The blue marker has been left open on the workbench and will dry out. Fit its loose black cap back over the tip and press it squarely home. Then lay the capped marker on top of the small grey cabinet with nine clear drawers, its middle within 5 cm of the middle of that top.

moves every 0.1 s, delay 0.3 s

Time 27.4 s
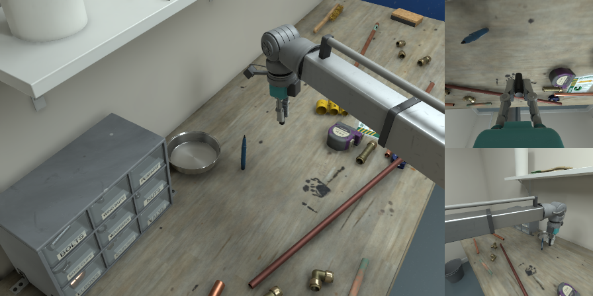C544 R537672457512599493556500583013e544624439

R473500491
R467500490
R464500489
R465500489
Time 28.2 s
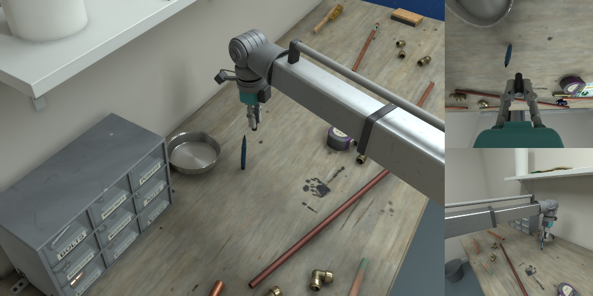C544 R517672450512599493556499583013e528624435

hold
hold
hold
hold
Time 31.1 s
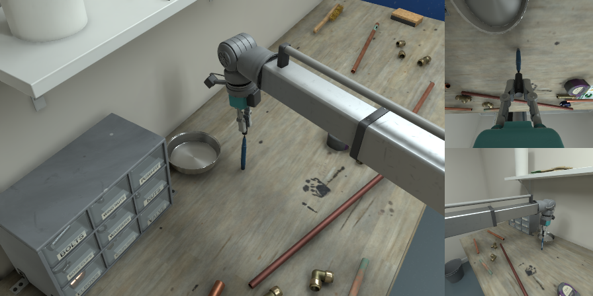C544 R513673448512599493556500583013e522625432

R500504500
R500505500
R500505500
R500505500
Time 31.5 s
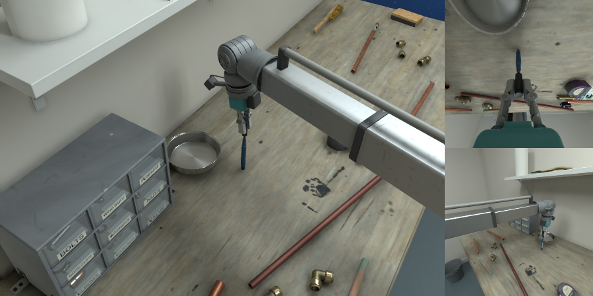C544 R513674448512599493556500583013e522626432

R500505500
R500505500
R500505500
R500505500
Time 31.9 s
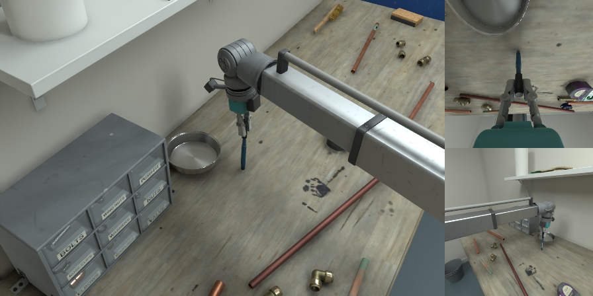C544 R513677448512599493556500583013e522628432

R500505500
R500505500
R500505500
R500504500
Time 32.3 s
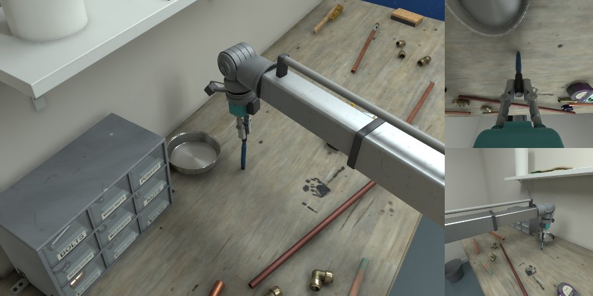C544 R513679448512599493556500583013e522631432

R500504500
R500504500
R500505500
R500504500
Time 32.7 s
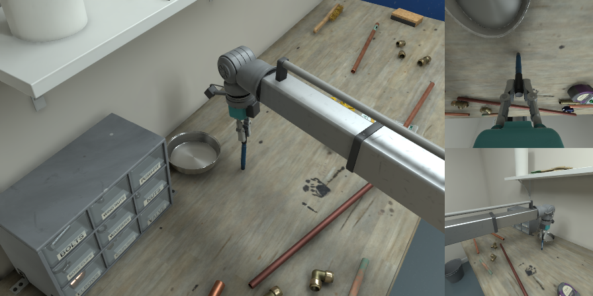C544 R513681448512599493556500583013e522633432

R500503499
R500499500
hold
hold
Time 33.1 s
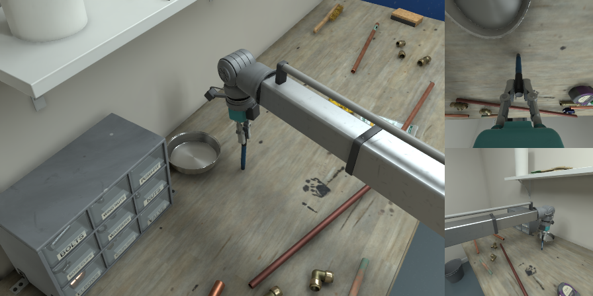C544 R513683448512599493556500583013e522635432

hold
hold
hold
hold
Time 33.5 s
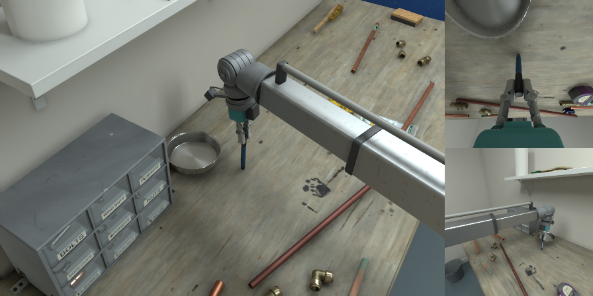C544 R513683448512599493556500583013e522634432

R500498500
R500493500e500493500
R500487500e500487500
R500484500e500485500
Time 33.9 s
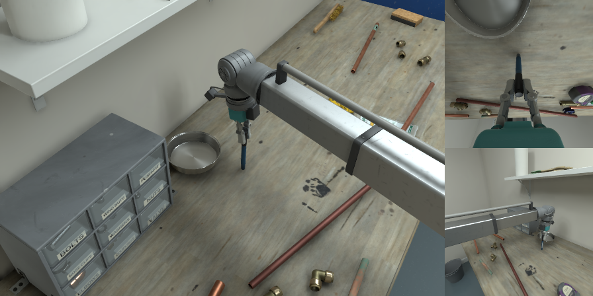C544 R513683448512599493556500583013e522634432

R500489500e500489500
hold
hold
hold
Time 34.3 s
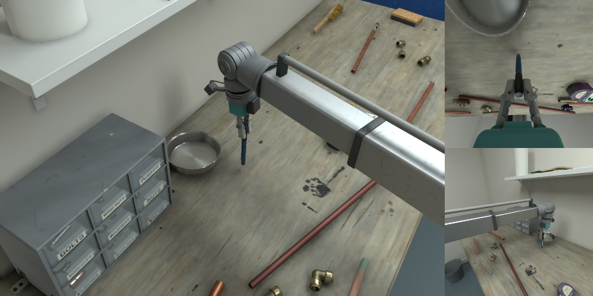C544 R513677448512599493556500583013e522630432

hold
R502500499503502504500
R504501497506504509500
R507501494510506514500
R507499492513507517500
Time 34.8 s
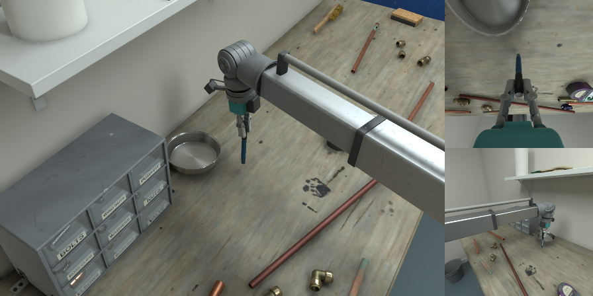C544 R513677448512599493556500583013e522629432

R505495489516508519500
R503490486518508520500
R499485483519508521500
R494480481519507520500
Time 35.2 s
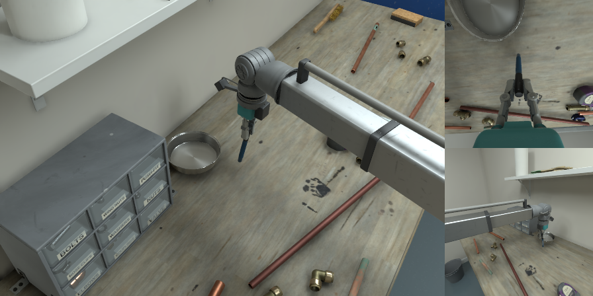C544 R515678446493600506562500578013e533629424

R488476478520506520500
R482472475521505520500
R473468471521503519500
R464465468520502518500
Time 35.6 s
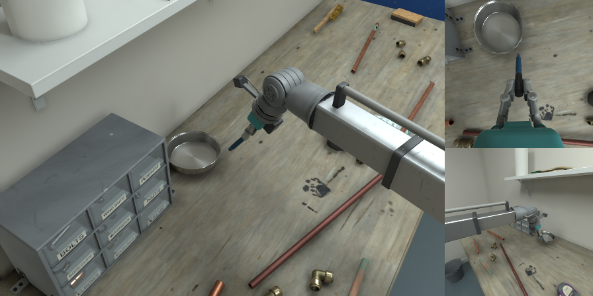C544 R515672439467588534571499570013e546629404

R456465465519500517500
R452466464518497516500
R448470465515495514500
R446473467512494512500
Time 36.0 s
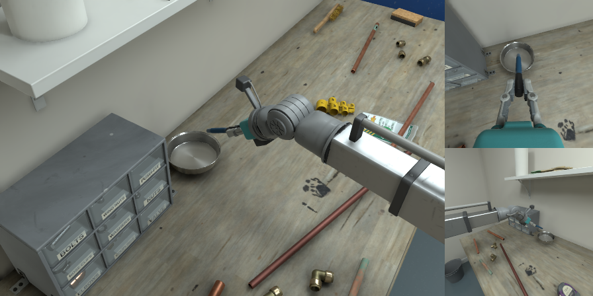C544 R504659427449563559575500566013e546629381

R443476467510494510500
R443479468509493509500
R442483467507492508500
R444486467506492507500
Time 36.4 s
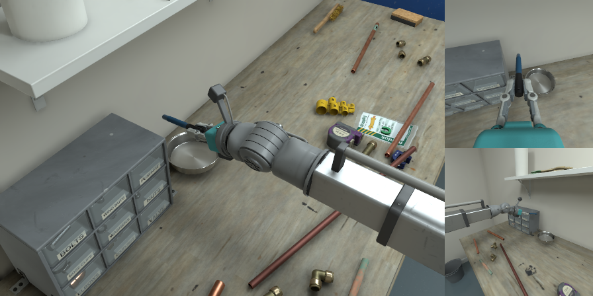C544 R482646412435536567571500570013e534629365

R444488468505492506500
R448491470503492504500
R459494476502494503500
R471496483501496502500
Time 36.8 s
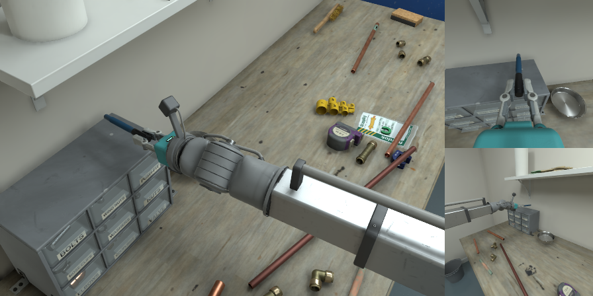C544 R458639398425521562564500577013e516629355

R485498491
R496499497500499500500
hold
hold
